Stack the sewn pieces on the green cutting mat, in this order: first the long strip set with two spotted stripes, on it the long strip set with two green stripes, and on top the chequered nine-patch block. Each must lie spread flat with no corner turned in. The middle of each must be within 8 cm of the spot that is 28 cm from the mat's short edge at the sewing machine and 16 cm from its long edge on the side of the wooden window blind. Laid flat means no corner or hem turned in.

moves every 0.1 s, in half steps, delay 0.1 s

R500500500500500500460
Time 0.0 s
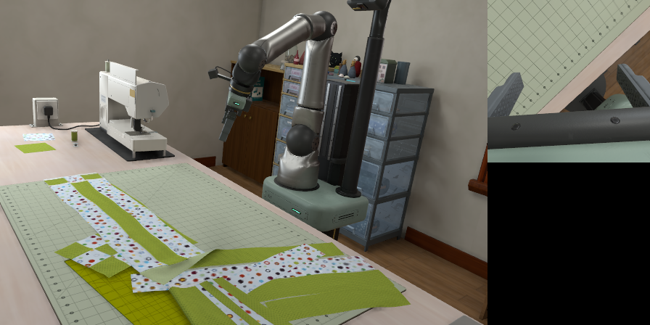C517 R487578557473594520499480598110e558496612

R494502500500504500460
R487504501497508500460
R476510500492516499460
R463514500489524499460
R453516498487530498484
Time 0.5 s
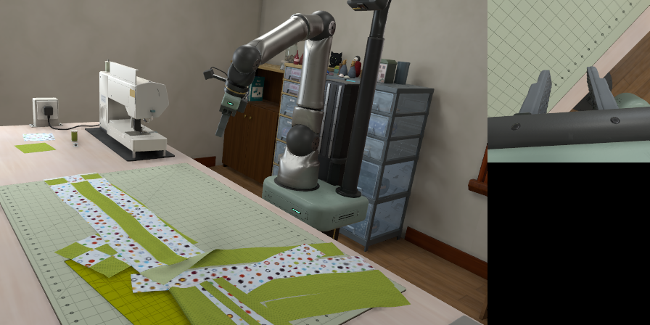C517 R482580557476595518511485598030e555496609

R448516498486532499500
R449518499486534499500
R449518499486534499500
R448518498484534500500
R448516498484534500500
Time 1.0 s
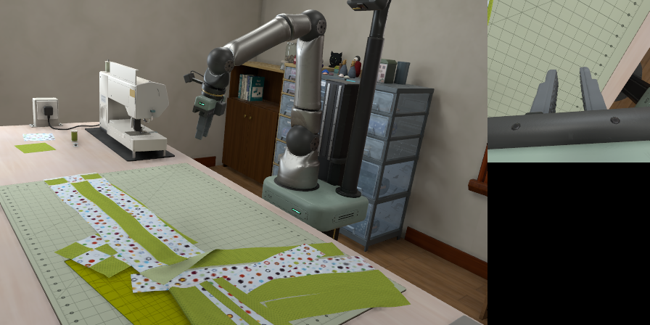C517 R467585557482598511541497591025e546497602

R448516498486534499500
R448518498486534499500
R449518499486534499500
R446518499484534500500
R448518498484532500500
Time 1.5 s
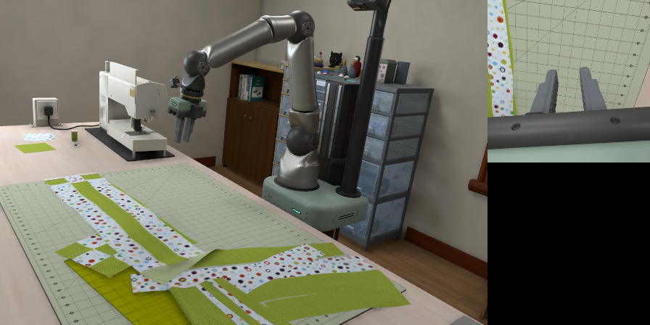C517 R453590556486599503569508572025e535499595

R448516498486532499500
R448516498486534499500
R446518499486534499500
R448518498484534500500
R445516498484534500500
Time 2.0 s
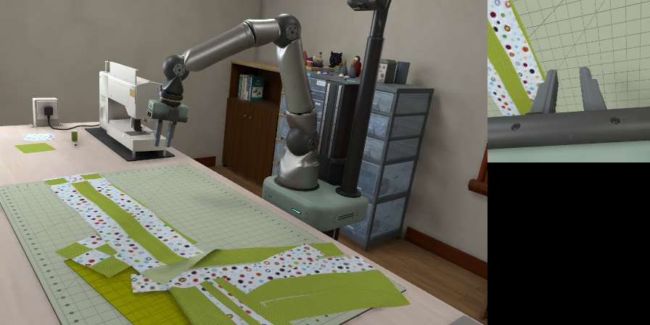C517 R438595556486599494588515545025e525503590

R446516496485534498500
R446518499485534498500
R446518499486532499500
R446516499486532499500
R445518498484534500500
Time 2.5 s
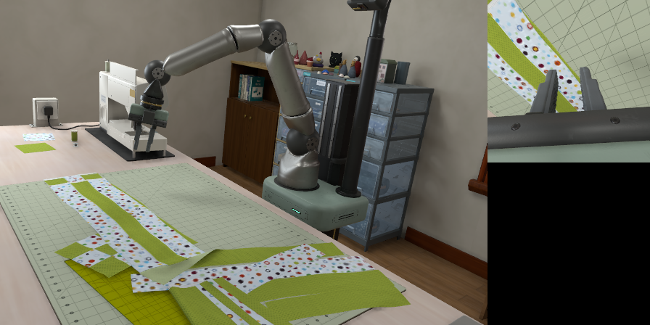C517 R423599555485598485598517513025e513508587

R446518499484534500500
R448518498486534499500
R448522498486534499500
R448524498486534499500
R446522499484534500500
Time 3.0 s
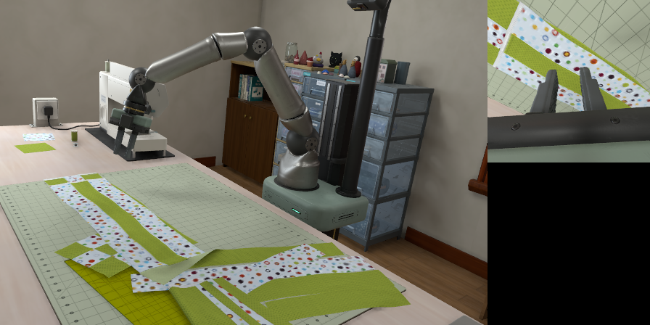C517 R409605554479595477596515478025e503515585

R448524498484534500500
R449526499486534499500
R451526498486534499500
R451528498486532499500
R452530500486532499500
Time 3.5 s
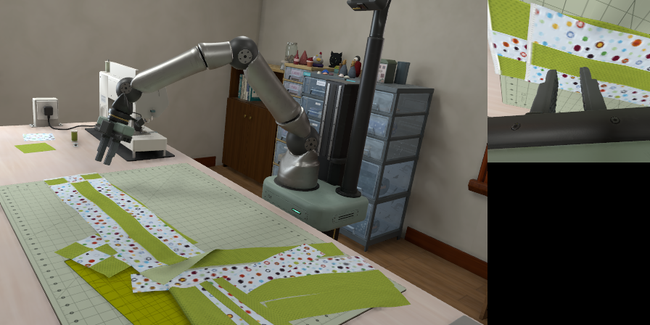C517 R395612554472592472584509447025e493523583

R452532500486534499500
R457528500487532501500
R465526499487526501500e480526489
R473520500490520501500e485520489
R483514499494514500500e490514495
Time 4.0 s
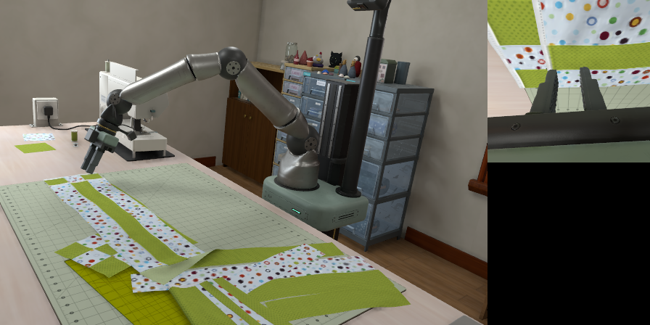C517 R384620554465589470567501426025e487531581

R490506501497508500500
R496504501
hold
hold
hold
R499504498
